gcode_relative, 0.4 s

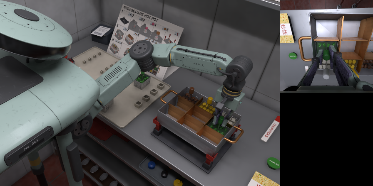R 603 -411 182, 0 0 -100, 2 100 0, 18. Base. Camera -165 -602 945, 59 45 -66, 64 -77 4

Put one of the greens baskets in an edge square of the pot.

G91 G1 X0.3 Y0.1 Z-1.8 A0.0 B0.0 C0.0 S38.2
